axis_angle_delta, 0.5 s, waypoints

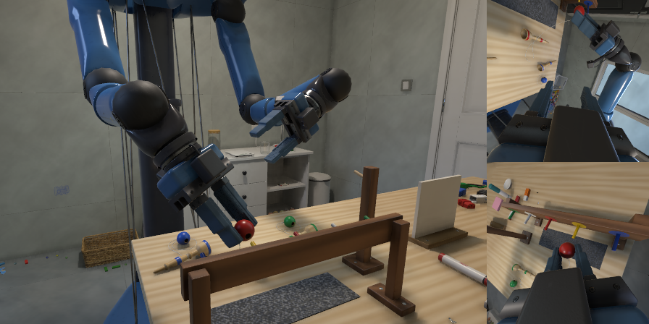R 731 -57 140, 42 49 -76, 46 -84 -29, 28. L 572 79 231, 6 -83 -55, 3 -55 83, 56. Base. Camera 1091 -230 320, -88 44 -20, 45 89 0

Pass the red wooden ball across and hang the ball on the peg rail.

right position: 0.6 0.0 -0.1; rotation: -0.39 0.82 0.42 1.7; gripper: 0.0
left position: 0.0 0.0 0.0; rotation: 0.26 -0.59 0.76 0.1
base: 0.0 0.0 0.0
